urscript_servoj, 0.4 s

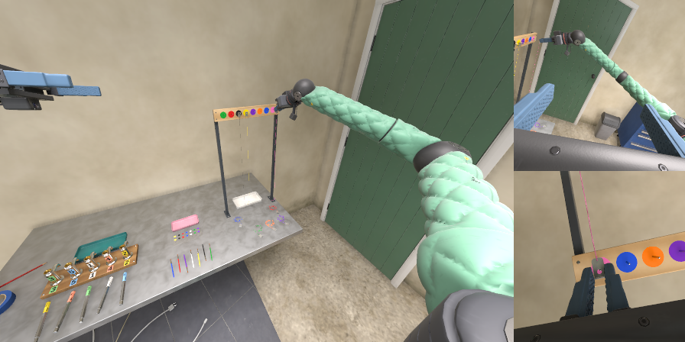R joints 88 64 -70 93 -118 54 -150, 958 -508 673, 87 6 -49, -7 100 0, 15. L joints 58 35 -14 115 -61 69 -5, 645 139 819, -2 -100 -7, -98 0 22, 110. Torso joints 843. Camera 142 -44 847, 79 -33 -51, -39 -92 0
servoj([1.5438, 1.1129, -1.2149, 1.6306, -2.0583, 0.9440, -2.6117]) # right
rq_move(221) # right
servoj([1.0110, 0.6141, -0.2356, 2.0071, -1.0691, 1.2099, -0.0949]) # left
rq_move(0) # left
set_torso([0.843])

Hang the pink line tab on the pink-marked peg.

servoj([1.5428, 1.1019, -1.2155, 1.6140, -2.0587, 0.9398, -2.6179]) # right
rq_move(233) # right
